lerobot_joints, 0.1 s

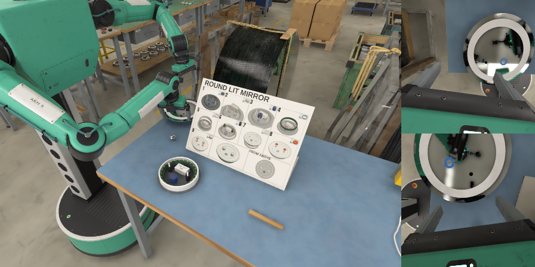R joints 55 -3 -79 87 -121 84 -20, 448 207 63, -6 26 -96, 97 23 0, 110. L joints 16 83 -36 130 -114 72 31, 406 397 117, 15 -3 -99, -26 -96 -2, 110. Torso joints 693. Base. Camera 949 -536 686, -35 69 -63, 90 44 -2
{"right_j1.pos": 54.6, "right_j2.pos": -2.6, "right_j3.pos": -79.3, "right_j4.pos": 86.6, "right_j5.pos": -121.3, "right_j6.pos": 83.7, "right_j7.pos": -20.2, "right_grip.pos": 100, "left_j1.pos": 15.6, "left_j2.pos": 82.7, "left_j3.pos": -35.7, "left_j4.pos": 130.5, "left_j5.pos": -114.3, "left_j6.pos": 72.5, "left_j7.pos": 31.5, "left_grip.pos": 100, "t1.pos": 692.9, "forward.pos": 0.0, "left.pos": 0.0, "turn_left.pos": 0.0}

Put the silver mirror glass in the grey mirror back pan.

{"right_j1.pos": 54.5, "right_j2.pos": -2.5, "right_j3.pos": -79.2, "right_j4.pos": 86.7, "right_j5.pos": -121.4, "right_j6.pos": 83.6, "right_j7.pos": -20.2, "right_grip.pos": 100, "left_j1.pos": 14.6, "left_j2.pos": 85.8, "left_j3.pos": -36.1, "left_j4.pos": 129.4, "left_j5.pos": -111.3, "left_j6.pos": 67.3, "left_j7.pos": 19.4, "left_grip.pos": 100, "t1.pos": 692.8, "forward.pos": 0.0, "left.pos": 0.1, "turn_left.pos": 0.0}
